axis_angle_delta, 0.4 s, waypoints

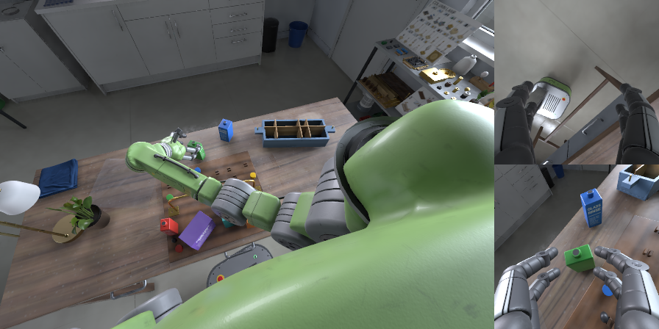R 613 -54 133, 46 -57 -68, -87 -43 -23, 54, tips 19 -35 146, 18 35 146, -18 35 146, -18 -35 146. L 64 598 124, 0 0 -100, 89 45 0, 126, tips 18 74 147, 18 -74 147, -18 -74 147, -18 74 147. Base. Head -30 60. Camera 90 -31 772, 43 -25 -87, -50 -87 0

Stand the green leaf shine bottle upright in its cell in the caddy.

right position: 0.6 -0.8 0.1; rotation: 0.75 -0.09 -0.65 25.4; gripper: 5.1; thumb: 0.0 0.2 0.1; index: 0.0 -0.1 0.1; middle: 0.0 -0.1 0.1; ring: 0.0 0.2 0.1
left position: 0.0 0.0 0.0
base: 0.0 0.0 0.0
